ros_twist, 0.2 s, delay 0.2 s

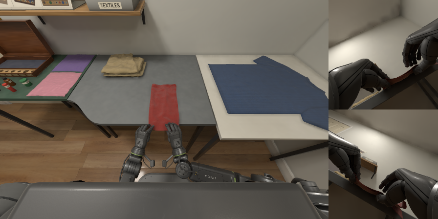R 379 -15 12, 87 35 -34, 37 0 93, 13, tips 12 27 104, 18 52 105, 3 52 105, -11 52 102, -23 54 92. L 380 68 11, 87 -34 -35, -37 1 -93, 0, tips 14 -33 106, 21 -43 106, 1 -41 107, -11 -39 102, -24 -40 91. Base. Head 0 54. Camera 123 0 528, 58 0 -81, 0 -100 0

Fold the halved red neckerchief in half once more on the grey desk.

right_twist: {linear: {x: 0.022, y: -0.028, z: 0.001}, angular: {x: -0.04, y: -0.04, z: 0.00}}
right_gripper: {position: 0.013}
right_thumb: {thumb_x: 0.000, thumb_y: 0.000, thumb_z: 0.000}
right_index: {index_x: 0.000, index_y: 0.000, index_z: 0.000}
right_middle: {middle_x: 0.000, middle_y: 0.000, middle_z: 0.000}
right_ring: {ring_x: 0.000, ring_y: 0.000, ring_z: 0.000}
right_little: {little_x: 0.000, little_y: 0.000, little_z: 0.000}
left_twist: {linear: {x: 0.000, y: 0.000, z: 0.000}, angular: {x: 0.00, y: 0.00, z: 0.00}}
left_gripper: {position: 0.000}
left_thumb: {thumb_x: 0.000, thumb_y: 0.000, thumb_z: 0.000}
left_index: {index_x: 0.000, index_y: 0.000, index_z: 0.000}
left_middle: {middle_x: 0.000, middle_y: 0.000, middle_z: 0.000}
left_ring: {ring_x: 0.000, ring_y: 0.000, ring_z: 0.000}
left_little: {little_x: 0.000, little_y: 0.000, little_z: 0.000}
cmd_vel: {linear: {x: 0.000, y: 0.000}, angular: {z: 0.00}}
head: {pan: 0.00, tilt: 0.00}
